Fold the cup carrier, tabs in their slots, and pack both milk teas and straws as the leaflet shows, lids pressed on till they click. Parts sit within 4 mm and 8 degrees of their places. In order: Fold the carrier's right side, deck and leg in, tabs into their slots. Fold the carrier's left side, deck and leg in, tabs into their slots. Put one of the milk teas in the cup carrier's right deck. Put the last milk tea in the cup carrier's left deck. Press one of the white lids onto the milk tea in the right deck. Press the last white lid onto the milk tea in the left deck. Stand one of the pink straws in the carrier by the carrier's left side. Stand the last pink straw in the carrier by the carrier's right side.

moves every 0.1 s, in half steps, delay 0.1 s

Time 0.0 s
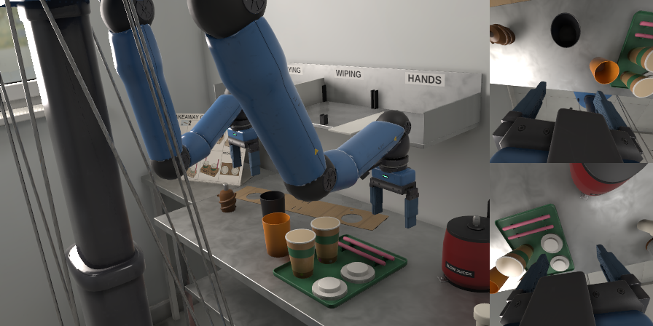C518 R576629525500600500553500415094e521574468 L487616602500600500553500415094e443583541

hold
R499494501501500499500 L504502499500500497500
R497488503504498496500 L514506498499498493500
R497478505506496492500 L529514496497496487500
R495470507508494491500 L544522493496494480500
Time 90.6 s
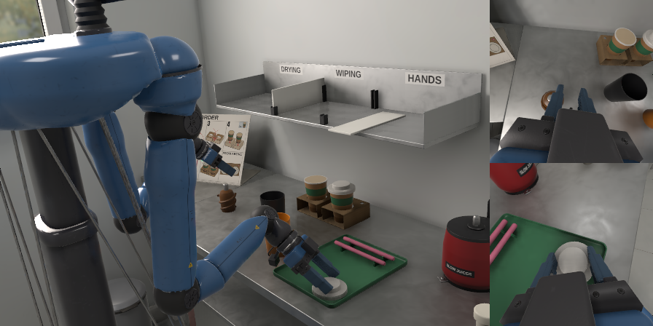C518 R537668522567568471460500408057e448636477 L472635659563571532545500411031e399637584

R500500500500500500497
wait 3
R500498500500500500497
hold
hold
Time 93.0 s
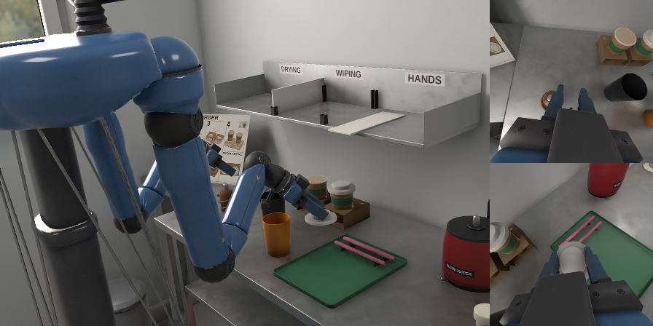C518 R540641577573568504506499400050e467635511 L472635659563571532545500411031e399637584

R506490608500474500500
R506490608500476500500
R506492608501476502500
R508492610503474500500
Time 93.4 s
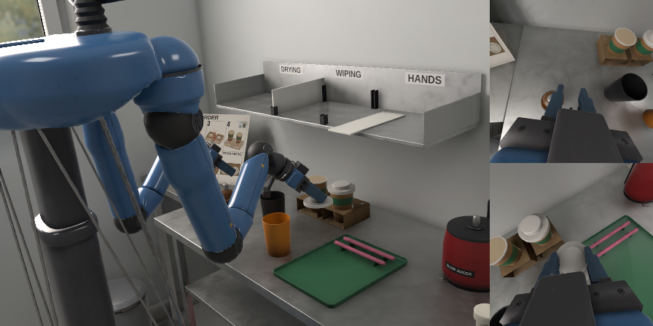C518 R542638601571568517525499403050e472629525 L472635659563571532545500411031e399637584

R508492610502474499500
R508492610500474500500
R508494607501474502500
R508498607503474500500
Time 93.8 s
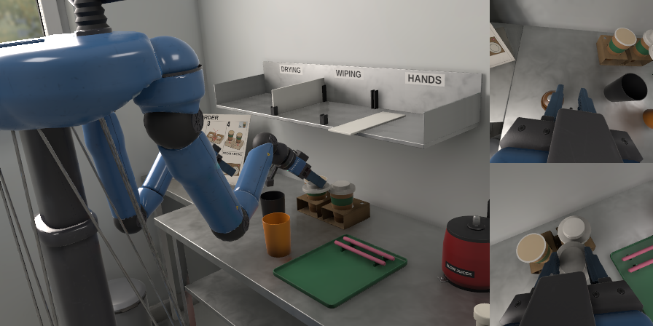C518 R543637625566568531543499410050e477621538 L472635659563571532545500411031e399637584

R510502603502474499500
R510504590500478500500
R510504566501484502500
R506504541
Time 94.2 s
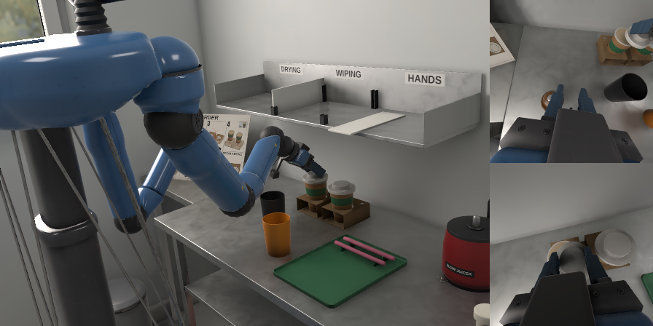C518 R546637646560568541557499418050e482611550 L472635659563571532545500411031e399637584

R503504518503496500500
hold
R500500497500500500500
hold
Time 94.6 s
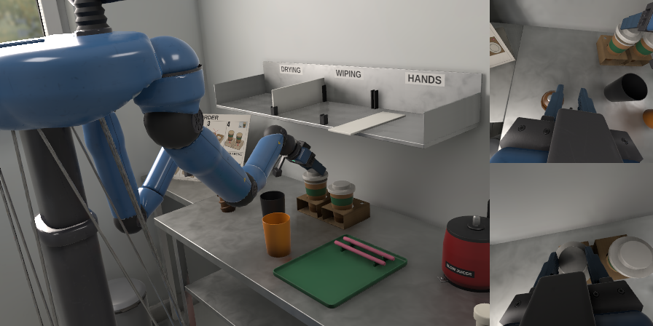C518 R546638650559568544560500420053e482610551 L472635659563571532545500411031e399637584

R500500500
R499506498500500500508
R495512496
R495514496
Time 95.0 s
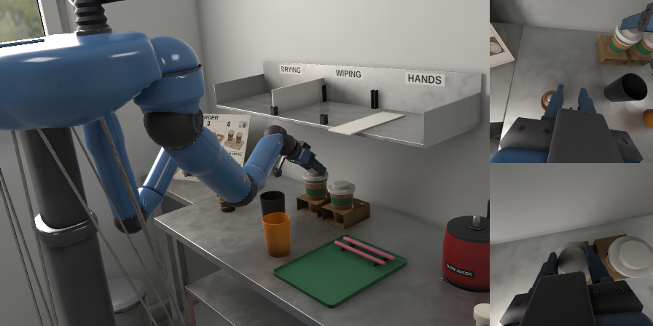C518 R546639650559568543559500420055e482610550 L472635659563571531545500411031e399637584

R499512498
R499508498
R499504498500500500508
hold
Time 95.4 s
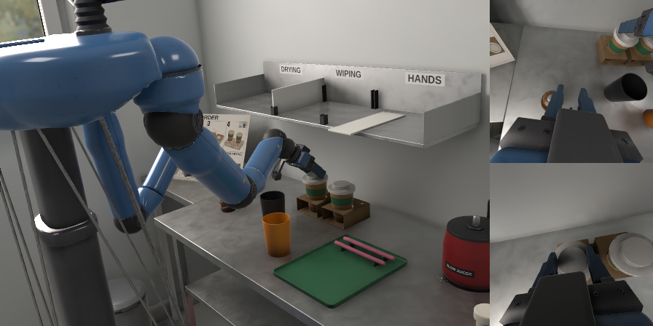C518 R545641649559568543559500420056e482611550 L472635659563571532545500411031e399637584

R500500500
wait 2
R500504500
R500508500
R500514500
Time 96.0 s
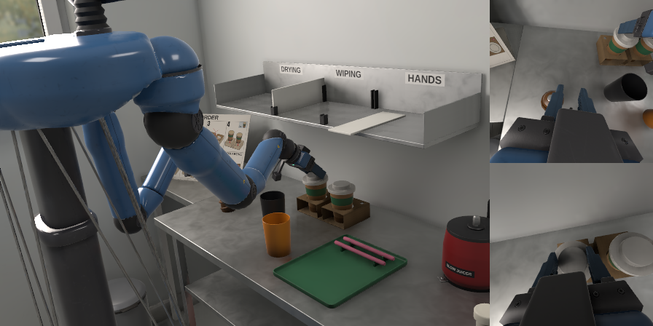C518 R546641649559568543559500420056e482611550 L472635659563571532545500411031e399637584

R500516500
R502522499
R503528500
R503532500
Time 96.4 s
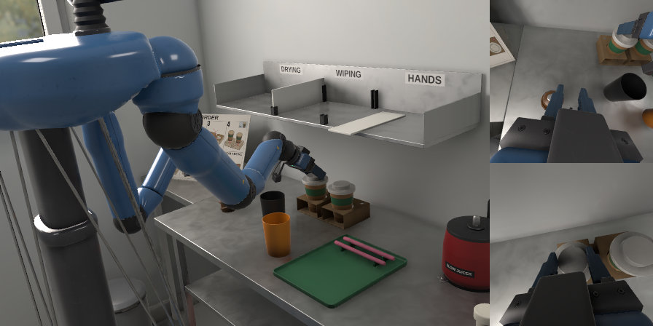C518 R546642649560567544559500420056e482611550 L472635658563571532545500411031e399637584

R503536500
R503540500
R503540500
R503542500
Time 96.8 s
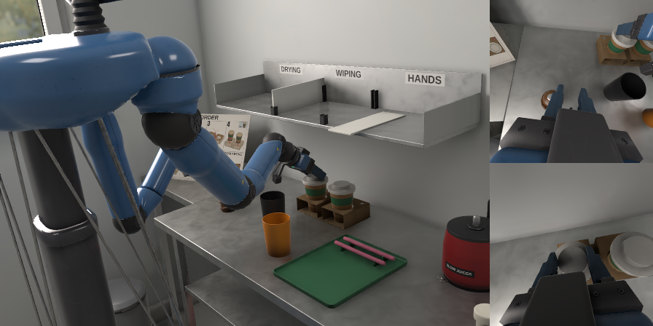C518 R546642649560566545560500420056e482611550 L472635658563571532545500410031e399637584

R503544500
R503546500
R503546500495500506500
hold
hold
R503546500495500506512
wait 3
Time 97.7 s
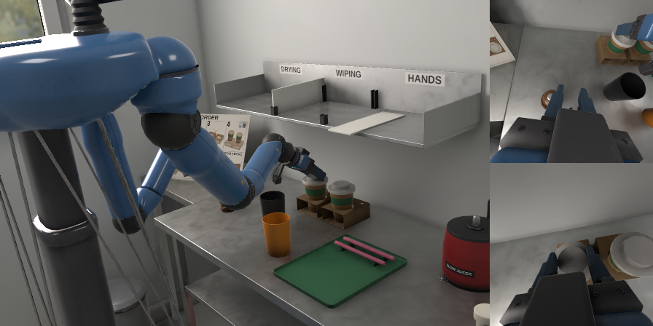C518 R546642650561565545560500420056e482611550 L471635658563571532545500411031e399637584

hold
hold
hold
hold
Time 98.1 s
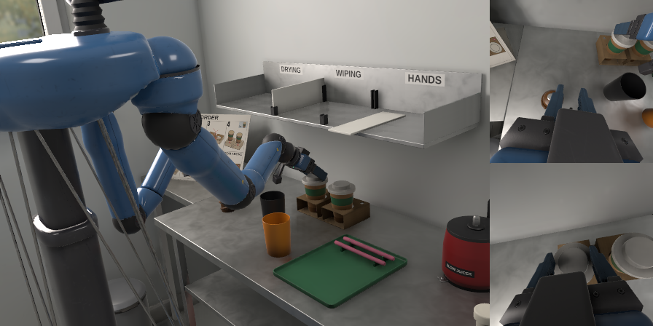C518 R546642650561565546560500420068e482611550 L471635658563571532545500411031e399637584

hold
R504528495
R504510495
R503492498494498505500
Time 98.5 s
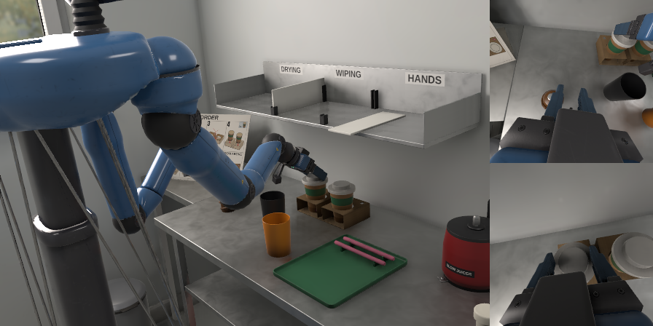C518 R546642650560566545560500420068e482611550 L472635658563571532545500411031e399637584

R502478496494496505500
R496476478490490503500
R487488457486482501500
R485502441481474502500
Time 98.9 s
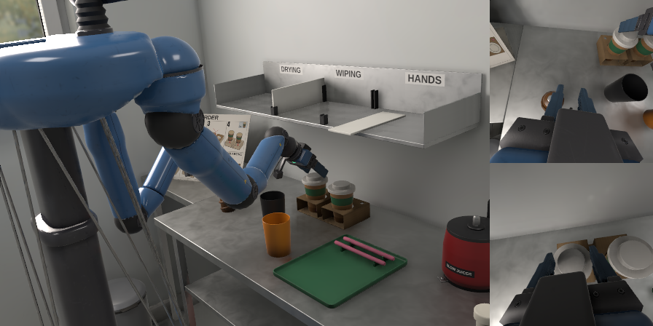C518 R545639647556571543564496424068e482613547 L472635659563571531545500411031e399637584

R489510433480472503497
R493516435477472503500
R496520435477472503500
R496522435477472503500
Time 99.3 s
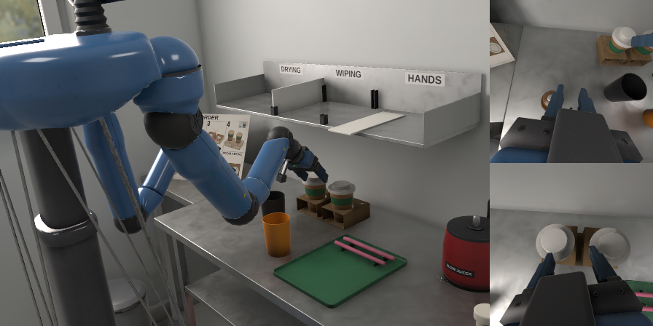C518 R543641632545578542579486440068e482620538 L472635659563571532545500410031e399637584

R498524434477472503497
R503528435478472504500
R508534434478472504497
R510538434478472504500
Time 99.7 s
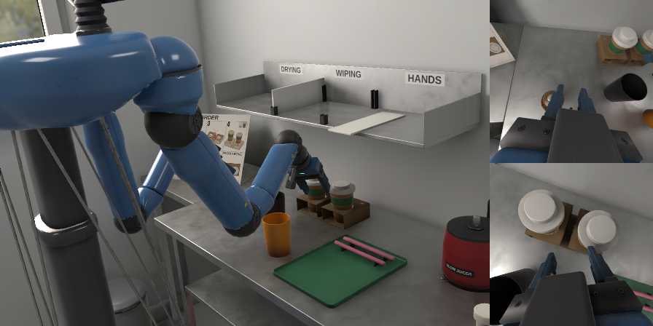C518 R543647618535586537590480462059e484624531 L472635659563571531545500410031e399637584

R512542436478472504497
R513540440477472503500
R513538445477472503497
R514534452478472504500
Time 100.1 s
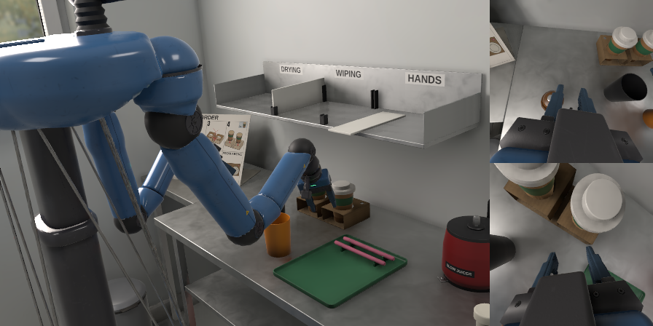C518 R546656604525592528596478486053e485626526 L472635659563571532545500411031e399637584

R515530456478472504497
R514526459478472504500
R514520462478472504497
R513518468478472504500
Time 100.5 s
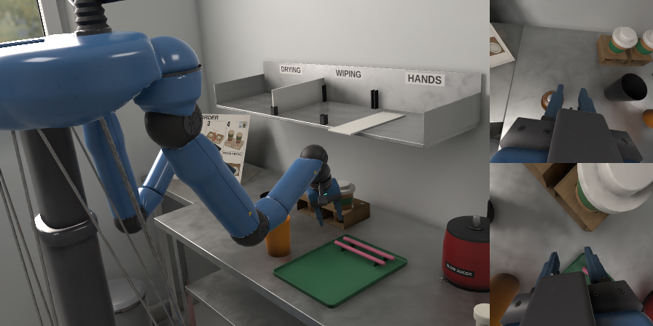C518 R549662595517597518598481511047e489624525 L472635659563571532545500411031e399637584

R513516468478472504497
R513512470478472504500
R514510472478472504497
R514510472476472505500
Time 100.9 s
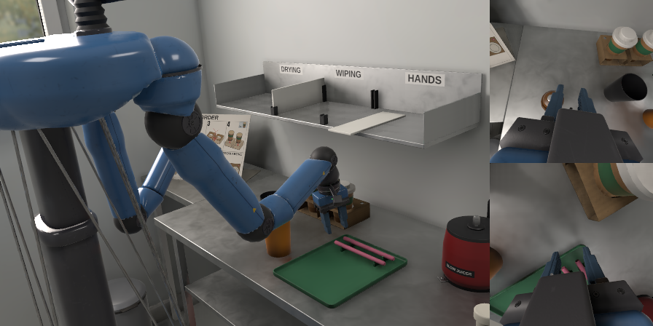C518 R552665588512599504593488535041e492622528 L472635659563571532545500411031e399637584

R515506474476472505497
R515502476479472506500
R514496479482476506497
R515486486486484505500
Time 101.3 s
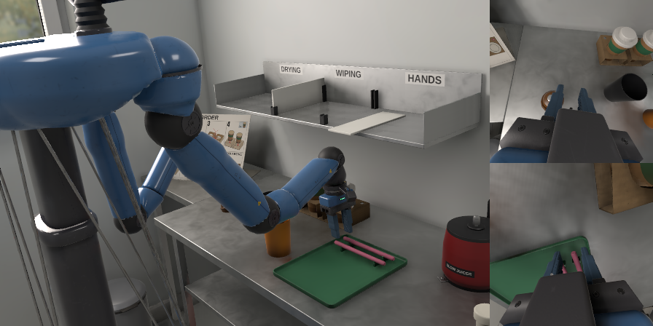C518 R555667582508599490584499555035e497618531 L472635659563571532545500411031e399637584

R512476493492492503497
R507482500497496500500
R502494499500498500497
R500500500500500500500
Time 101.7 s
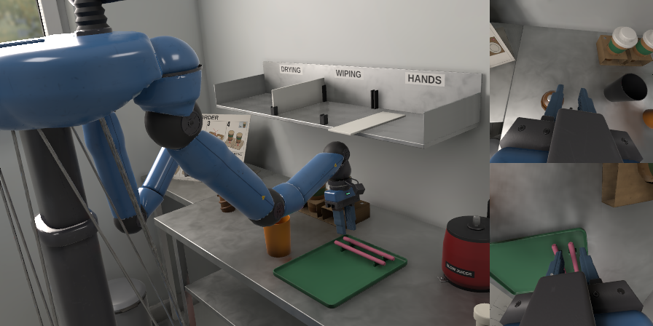C518 R557663581507599485580504560029e499616532 L472635659563571532545500411031e399637584

R500500500500502500497
hold
R500502500500500500492
R498514501502500496500
